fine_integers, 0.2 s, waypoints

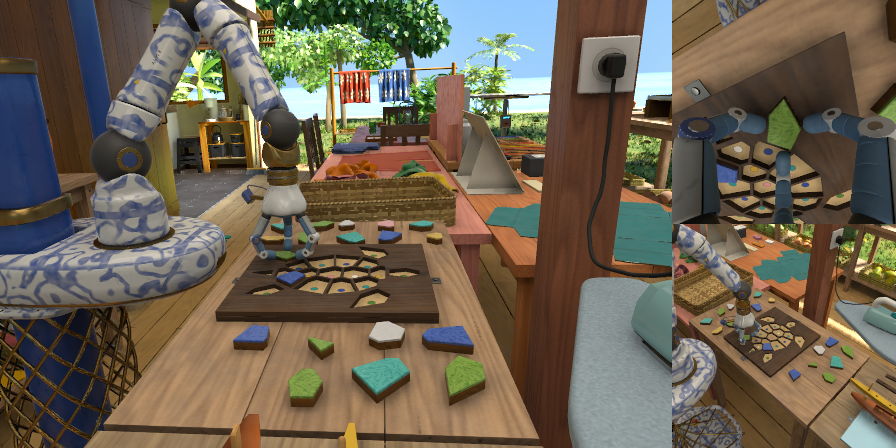R 386 -23 22, -2 -2 -100, 81 59 -3, 46, tips 0 -30 132, 28 15 132, -28 15 132. Base. Camera 579 -893 348, -10 95 -28, 99 9 -4
38575,-2289,2211,-14247,-27901,427,4619,0,-3022,13239,2752,1511,13177,-2793,1495,13192,0,0,0

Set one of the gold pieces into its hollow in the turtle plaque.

37975,-974,3688,-14227,-27900,428,4572,0,-3055,13246,2635,1502,13169,-2655,1495,13187,-4,-13,-3
